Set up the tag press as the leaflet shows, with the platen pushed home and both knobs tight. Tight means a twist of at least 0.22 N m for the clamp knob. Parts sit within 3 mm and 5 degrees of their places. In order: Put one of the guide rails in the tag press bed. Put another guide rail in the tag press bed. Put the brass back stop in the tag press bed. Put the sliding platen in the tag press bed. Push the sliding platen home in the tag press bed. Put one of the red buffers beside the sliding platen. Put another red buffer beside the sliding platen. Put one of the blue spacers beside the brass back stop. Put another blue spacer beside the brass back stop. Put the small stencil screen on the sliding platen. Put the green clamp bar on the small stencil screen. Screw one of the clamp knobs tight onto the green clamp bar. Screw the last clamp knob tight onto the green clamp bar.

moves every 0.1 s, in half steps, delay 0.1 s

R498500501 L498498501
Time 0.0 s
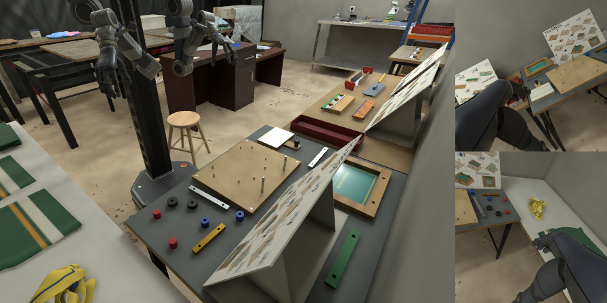C535 R403576462520598501495502400096t515488623i521606624m504606625r487607622l472604602e404579541 L490575536501594465427524564096t515512623i521394624m504394625r487393622l472396602e434596596

R498498501
R501496497499500498500
R504494495498498497500
R508488490495498496500e503502489
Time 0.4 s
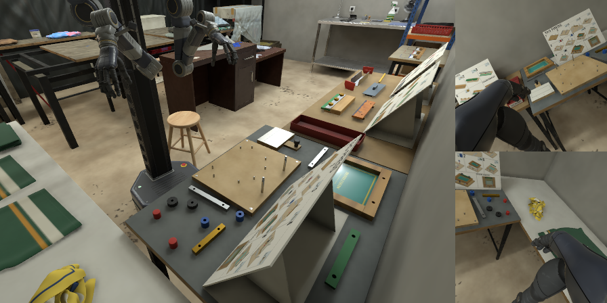C535 R403575462521598501495502400096t515488623i521606624m504606625r487607622l472604602e404579540 L490575536501594465427524564096t515512623i521394624m504394625r487393622l472396602e434596596

R512484485493498493500e501502483
R516480480492496491500e505500478
R519474478491494489500e507500474
R522468475488494489500e507500470
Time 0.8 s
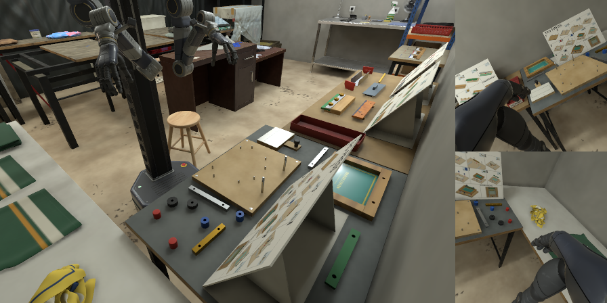C535 R407572458526596496498497400096t515488623i521606624m504606625r487607622l472604602e405579537 L490575536501594465427524564096t515512623i521394624m504394625r487393622l472396602e434596596

R524462471485494488500e508500467
R526456467485494488500e507498462
R525450465483492487500e506498456
R525446465480492487500e501500452
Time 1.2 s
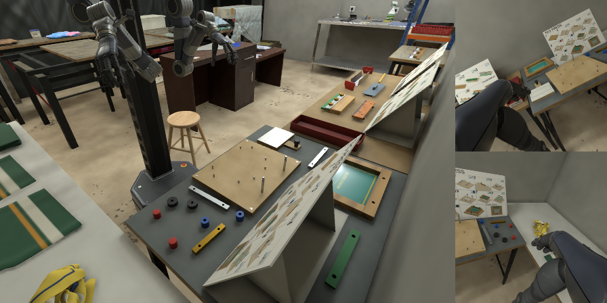C535 R413563451535593488502487401096t515488623i521606624m504606625r487607622l472604602e407579529 L491575536501594465427524564096t515512623i521394624m504394625r487393622l472396602e434596596

R525444465480490487500e499502449
R526440462478488488500e496500444
R524436464476488489500e492500441
R522434467476488489500e487500437
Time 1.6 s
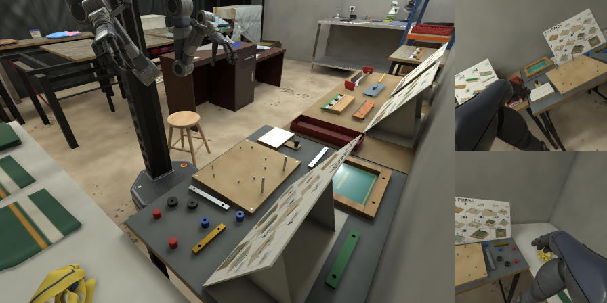C535 R420550442544587477508471405096t515488623i521606624m504606625r487607622l472604602e408579518 L490575536501594465427524564096t515512623i521394624m504394625r487393622l472396602e434596596

R520432468478488490500e483500435
R520434471476486492500e476500435
R518436477474484493500e467502436
R518442479477484493500e460502436
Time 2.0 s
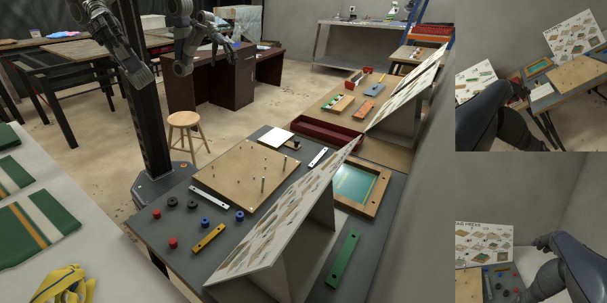C535 R425535435552579467516454413096t515488623i521606624m504606625r487607622l472604602e404578504 L490575536501594465427524564096t515512623i521394624m504394625r487393622l472396602e434596596

R517446482478484495500e454500437
R517456485482484497500e447500441
R515464490485482498500e442500445
R515476493487482499500e435500449
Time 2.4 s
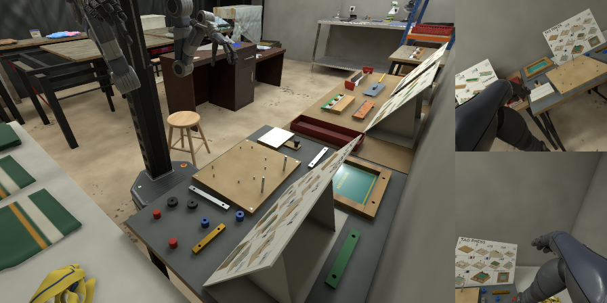C535 R430524430558573463525441423096t515488623i521606624m504606625r487607622l472604602e395578489 L490575536501594465427524564096t515512623i521394624m504394625r487393622l472396602e434596596

R511486495491482501500e431500454
R508498495497482502500e428498460
R505510497502482503500e425498467
R501522497505482504500e422498473
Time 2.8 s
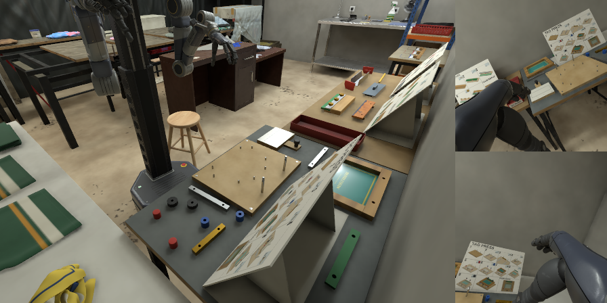C535 R432523429561572467536438430096t515488623i521606624m504606625r487607622l472604602e380577479 L490575536501594465427524564096t515512623i521394624m504394625r487393622l472396602e434596596

R496530498508484505500e419498480
R492538498515486505500e420498486
R487544499518488505500e420496493
R481548500521490503500e420496500
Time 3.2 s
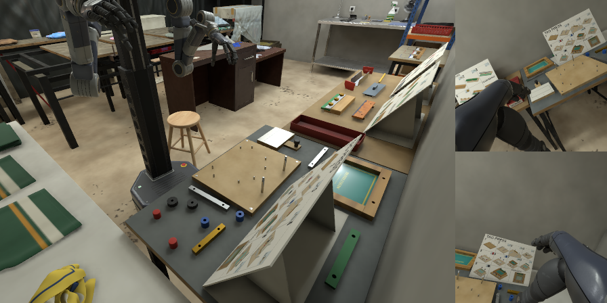C535 R432530429561577481546445430096t515488623i521606624m504606625r487607622l472604602e363577474 L490575536501594465427524564096t515512623i521394624m504394625r487393622l472396602e434596596

R478552502523492502500e423496506
R473554503524494501500e426496511
R471552502528496499500e431494515 L499500503
R469552503528498499500e435492517
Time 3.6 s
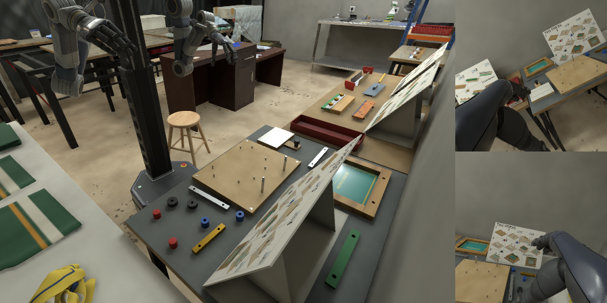C535 R427542429561580498551459424096t515488623i521606624m504606625r487607622l472604602e346576475 L490575536501594465427524564096t515512623i521394624m504394625r487393622l472396602e434596596

R467550504528498499500e440494521
R467546507529500498500e446494522
R467542507528502496500e451494524
R468540509526504496500e455494526
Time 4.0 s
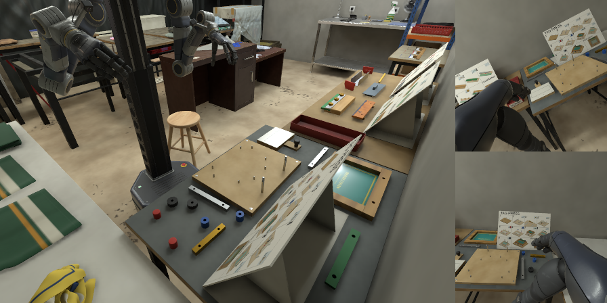C535 R420553430562577516551476417096t515488623i521606624m504606625r487607622l472604602e332575480 L490575536501594465427524564096t515512623i521394624m504394625r487393622l472396602e434596596

R469536507526504496500e459494525
R472532508523504495500e467494523
R474526507520504494500e472496522
R478522507518504496500e477496519
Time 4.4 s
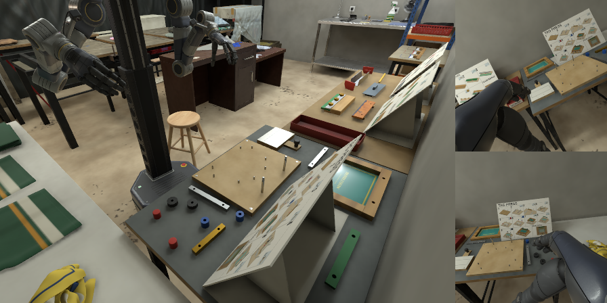C535 R414561432565571527548490413096t515488623i521606624m504606625r487607622l472604602e323574486 L490575536501594465427524564096t515512623i521394624m504394625r487393622l472396602e434596596

R481518507515504498500e479496515
R485514507512504497500e482496513
R489510505510504496500e488496510
R490506504506502499500
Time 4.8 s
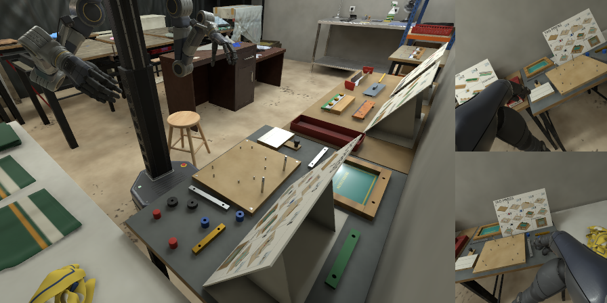C535 R410565433569565533544498410096t515488623i521606624m504606625r487607622l472604602e319573490 L490575536501594465427524564096t515512623i521394624m504394625r487393622l472396602e434596596

hold
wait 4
R500498504
R499498506
R499498506
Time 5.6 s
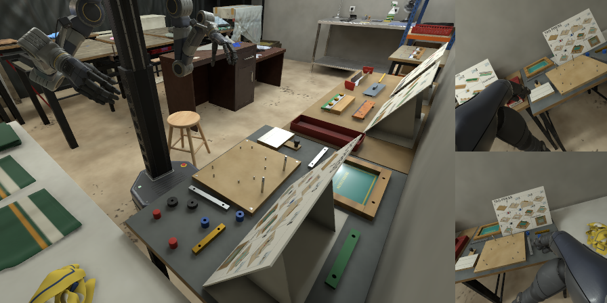C535 R409565433569564534544500410096t515488623i521606624m504606625r487607622l472604602e318573491 L490575536501594465427524564096t515512623i521394624m504394625r487393622l472396602e434596596

hold
hold
hold
R501504502 L499506503e500506500
R501516502e499516498 L499518503e500518500
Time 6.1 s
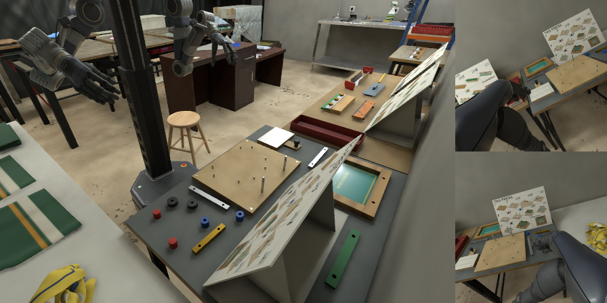C535 R409565433569564534544500410096t515488623i521606624m504606625r487607622l472604602e318573491 L490575536501594465427524564096t515512623i521394624m504394625r487393622l472396602e434596596

R499532503e500532500 L499534503e498532501
R499546503e500544504 L499546503e492540505
R499552503e503548505 L499552503e486540508
R499546503e502544503 L499546503e492540505
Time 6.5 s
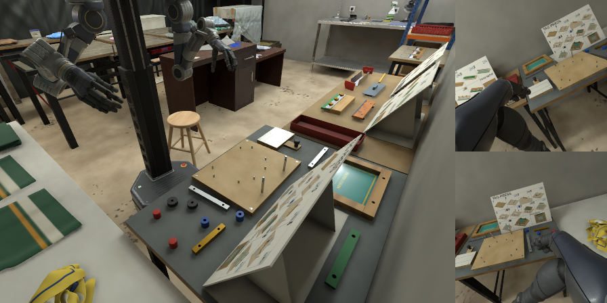C535 R409574433569564534544500410096t515488623i521606624m504606625r487607622l472604602e318580491 L490583536501594465427524564096t515512623i521394624m504394625r487393622l472396602e432601597

R500538504e499540498 L499538503e502540499
R500536504e499538498 L501538502e503540498
R499538503e499540498 L501540502e502540499
R499534503e500538496 L500536504e507542496
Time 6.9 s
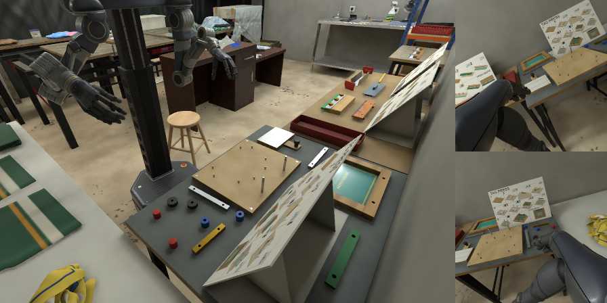C535 R409583433569564534544500410096t515488623i521606624m504606625r487607622l472604602e318589492 L490593536501594465427524564096t515512623i521394624m504394625r487393622l472396602e431610598

R499522503e496530490 L500522504e519540488
L499508503e515522490
hold
hold
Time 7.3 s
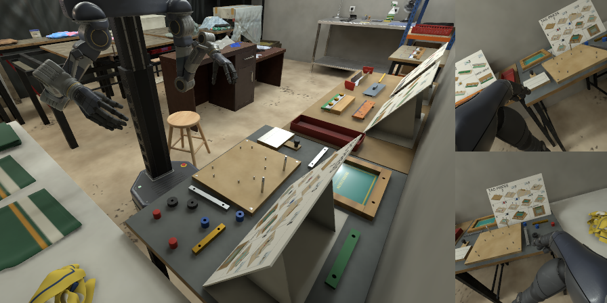C535 R409587433569564534544500410096t515488623i521606624m504606625r487607622l472604602e318595491 L490597536501594465427524564096t515512623i521394624m504394625r487393622l472396602e434618596

R499500503
hold
B501501499
B506504491
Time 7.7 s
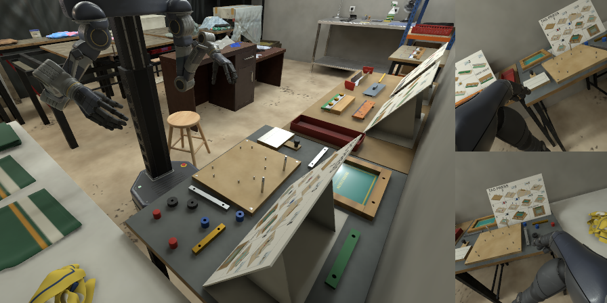C535 R409587433569564534544500410096t515488623i521606624m504606625r487607622l472604602e318595491 L490597536501594465427524564096t515512623i521394624m504394625r487393622l472396602e434617596

B515510479
B524517466
B533523455
B541528445
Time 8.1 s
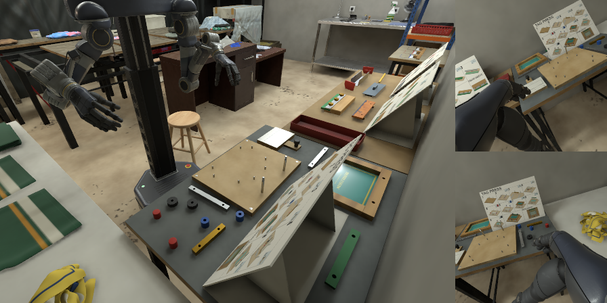C535 R406587430571564528537500407096t515488623i521606624m504606625r487607622l472604602e320595493 L495596526498594465432525569096t515512623i521394624m504394625r487393622l472396602e442617592

B547532436
B551534430
B554535426
B555535425
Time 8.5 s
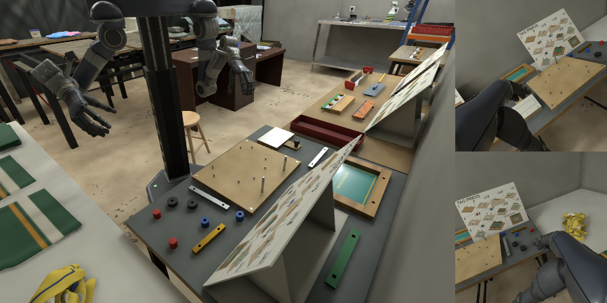C535 R403587421575564514518500402096t515488623i521606624m504606625r487607622l472604602e329595500 L509597498491594466447524581096t515512623i521394624m504394625r487393622l472396602e467618574

B554535426
B551533430
B547531436
B541527444
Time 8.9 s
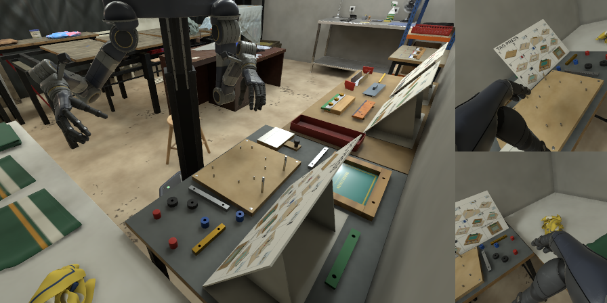C535 R395587412576564497496500400096t515488623i521606624m504606625r487607622l472604602e341595506 L515597464484594469466524591096t515512623i521394624m504394625r487393622l472396602e492618547

B534523453
B525518464
B516512477
B507505490
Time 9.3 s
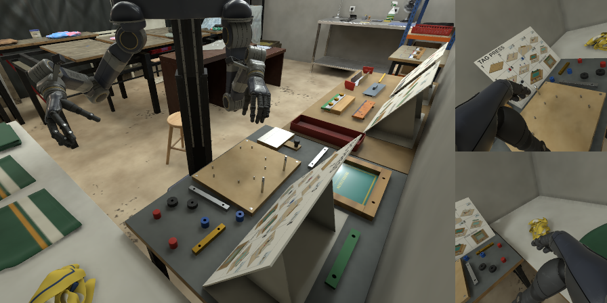C535 R390587408575564487483500401096t515488623i521606624m504606625r487607622l472604602e349595509 L516597443480594472478524595096t515512623i521394624m504394625r487393622l472396602e504617527

hold
hold
hold
hold
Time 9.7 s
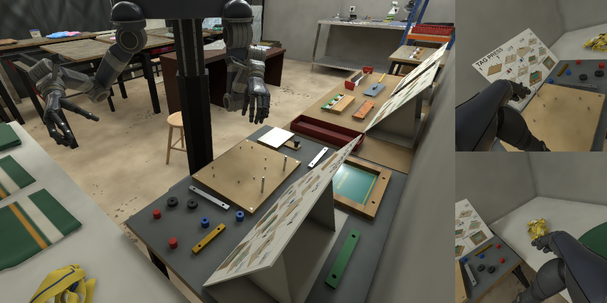C535 R389587409575564486482500402096t515488623i521606624m504606625r487607622l472604602e350595509 L515597443480594471479524595096t515512623i521394624m504394625r487393622l472396602e506617525

hold
hold
hold
hold
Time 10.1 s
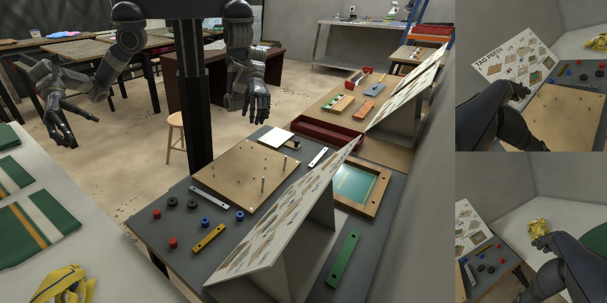C535 R389587408575564486482500402096t515488623i521606624m504606625r487607622l472604602e350595508 L515597442480594472479524595096t515512623i521394624m504394625r487393622l472396602e506618524

hold
Li498500500m500512501r500507501l500501500
Li496500500m500543488r500533498l502518507
Li495500500m501559464r502562474l505549500
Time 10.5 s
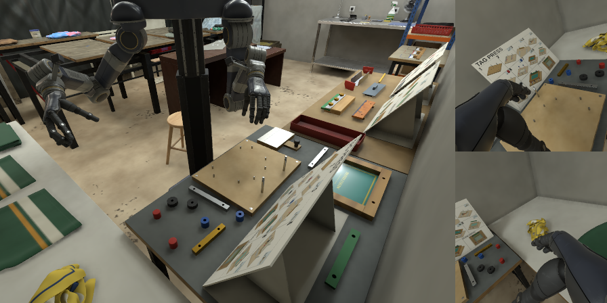C535 R389587408575564486482500402096t515488623i521606624m504606625r487607622l472604602e350595509 L515597442480594471479524595096t515512623i520394624m504400626r487397622l472397603e506617525

Lm502545454r502556453l507563475
Li498500500m502521464r503532451l505545455
Lm501505484l503517458
Lm501502493r500501490l500501479
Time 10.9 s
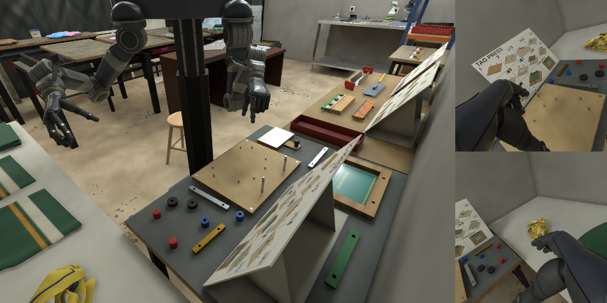C535 R389587408575564486482500402096t515488623i521606624m504606625r487607622l472604602e350595509 L515597442480594471479524595072t515512623i516396624m506455580r490460574l478462573e506617525

Lm500500496l501500496
L508502502501498497500t500493501i499507501m500500497r500499496l501500497
L523510500503492493500t500488501i499511501
L541518498507486489500t500487501i500512501
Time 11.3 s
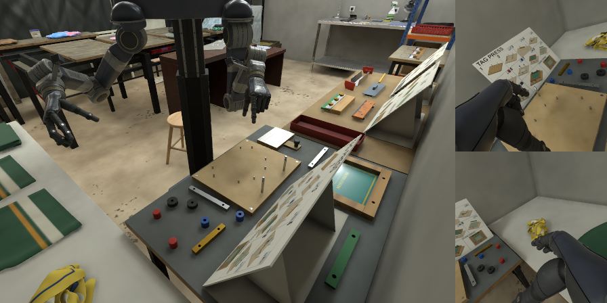C535 R389587408575564486482500402096t515488623i521606624m504606625r487607622l472604602e350595509 L517597442482594472478524595066t515509624i515399625m506456575r490460568l479461561e506617525

L560526498511478484500t500487500i500513500r500500499
L572532495513474480500t500487500i500513500
L577534494517474478500t500487500i500513500
L579534495518474479500t500498500i500503500
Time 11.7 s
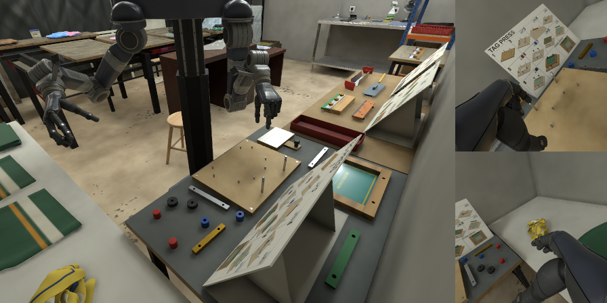C535 R389587408575564486482500402096t515488623i521606624m504606625r487607622l472604602e350595509 L530604441498598479466519592041t515492624i515416625m506456575r490460566l479461559e506618523

L579536495518472479500t500491500i501509500m500500499r500500499l500500499
L578536493519472478500t500499500i500503500r501500500l500499500
L578536493521474480500t500497500i500505500
L583536493521474480500t500497500l500500501
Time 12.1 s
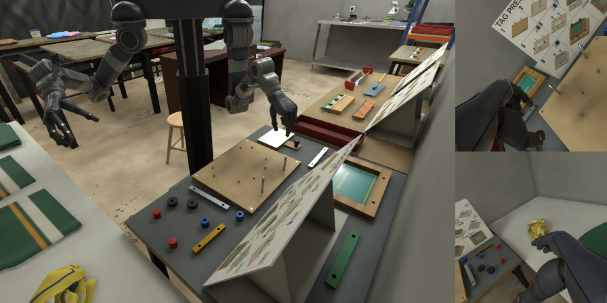C535 R389587408575564486482500402096t515488623i521606624m504606625r487607622l472604602e350595509 L548612440515599495450512586030t515485624i515423625m506456574r490460566l479461559e508618518

L583536493521474480500t500491499i500509499r499500499l500501500
L583538493522476482500t501478496i502522495m500500497r499500497l500500498
L585538492524476482500t500498500i500502500m500500501r499500500l501500500
L585538492525476484500t500505501i500492501r500500501l500500501
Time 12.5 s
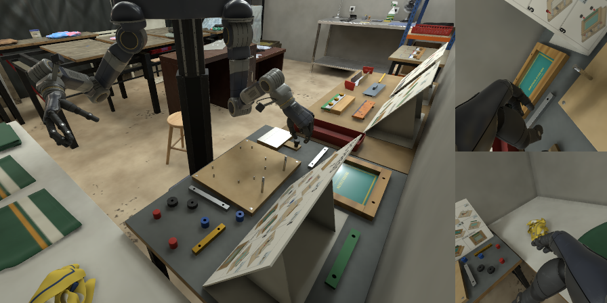C535 R389587408575564486482500402096t515488623i521606624m504606625r487607622l472604602e350595509 L567620439528595516436506576010t516472623i516437623m506456572r490460564l479461558e511617511

L582538491524476485500m500500502
L570538494520480487500i499494501
L545536496512488493500
L521528499505494497500
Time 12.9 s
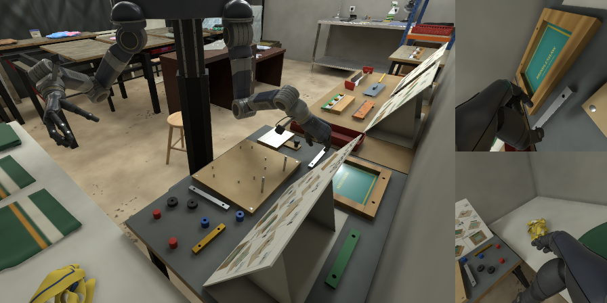C535 R389587408575564486482500402096t515488623i521606624m504606625r487607622l472604602e350595509 L583628438532588536425500566025t515481624i515425625m506457574r490460566l478461560e515615501

L508514502
hold
L499500503
hold
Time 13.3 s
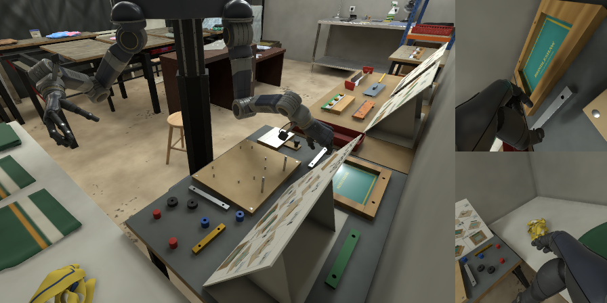C535 R389587408575564486482500402096t515488623i521606624m504606625r487607622l472604602e350595509 L585631438532587538424500565026t515482624i515425626m506457574r490460566l478461560e516615500

hold
hold
hold
L502498503
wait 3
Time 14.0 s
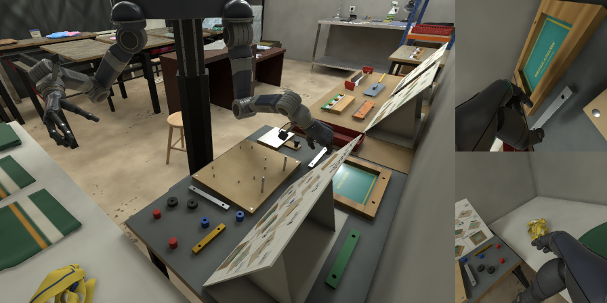C535 R389587408575564486482500402096t515488623i521606624m504606625r487607622l472604602e350595509 L585631438532587538424500565026t515482624i515425626m506457574r490460566l478461560e516615500

L499510503t500494500i500506500
L499520503
L500526500i500506500
L502528499t500495500i500506500
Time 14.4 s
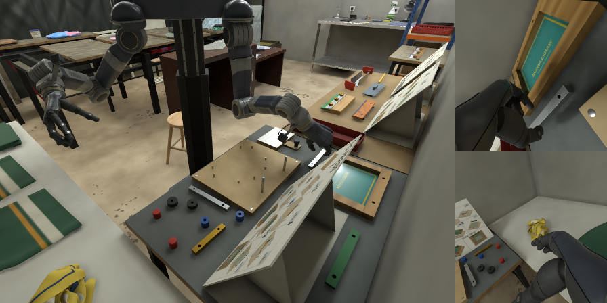C535 R389587408575564486482500402096t515488623i521606624m504606625r487607622l472604602e350595509 L584634438532587538424500565019t515477625i515429626m506457574r490460566l478461560e516615501

L501526502t500496500i500506500
L501520502502500499500t499496500i500506500
L501510502t500495500i501507500
Lt500495500i501507500
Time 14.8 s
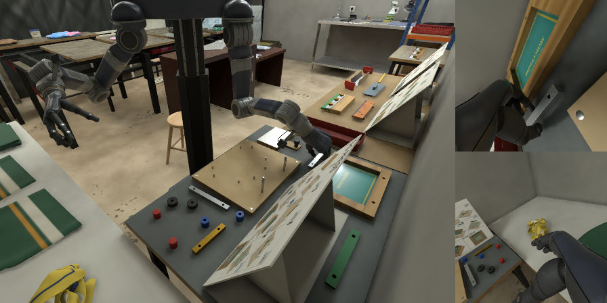C535 R389587408575564486482500402096t515488623i521606624m504606625r487607622l472604602e350595509 L585639438533586538424500565011t515472625i515436626m506457574r490460566l478461560e515616502

Lt500495500i501507500
Lt500495500i501507500
Lt500494498i501508497
Lt502482494i503519492m500500498r500500498l501499498
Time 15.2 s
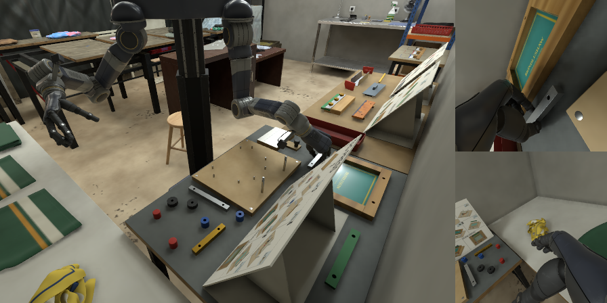C535 R389587408575564486482500402096t515488623i521606624m504606625r487607622l472604602e350595509 L585639438533586538424500565005t515469625i516441627m506457574r490460566l478461560e515616503

Lt503470487i505530484m500500497r500500497
Lt504466484i506531483m500500497l501500497
Lt504466484i506532483m500500497r500500497l501500497
Lt504467485m500500497r500500497
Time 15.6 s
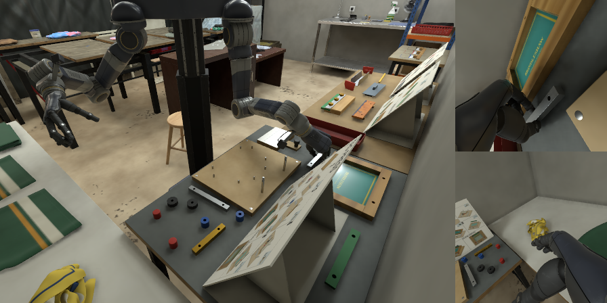C535 R389587408575564486482500402096t515488623i521606624m504606625r487607622l472604602e350595509 L585639438533586538424500565002t515467624i517443626m506456571r490460563l479461557e515616503

Lm500500497l500500498
L501500502i506533482m500500497r500500497l500500498
L501496502
L499478503m500500497r500499497l500499498
L495458503498504501500
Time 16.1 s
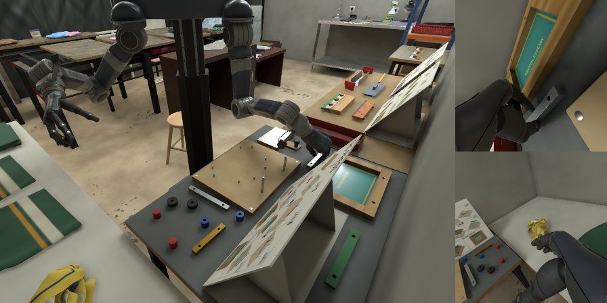C535 R389587408575564486482500402096t515488623i521606624m504606625r487607622l472604602e350595509 L585639438533586538424500565002t515467624i516443626m506456567r490460559l479460554e515616503

L473452505498514501500m500500497r500499498l500499498
L450458510500526500500
L435474513500534500500
L430490513500536500500m500499498r500499499l500499499
